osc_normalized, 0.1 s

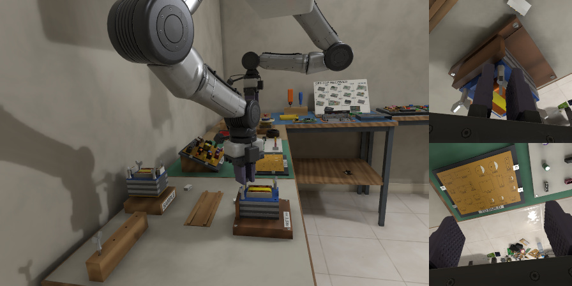R 143 -260 253, 0 0 -100, 1 -100 0, 94. L 85 208 107, 0 0 -100, -70 -72 0, 18. Base. Camera -59 857 379, 32 -92 -25, -95 -31 -7

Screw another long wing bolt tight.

[0.000, 0.000, 0.000, 0.000, 0.000, 0.000, -1.00, 0.000, 0.000, 0.000, 0.000, 0.000, 0.000, 0.23, 0.000, 0.000, 0.000]
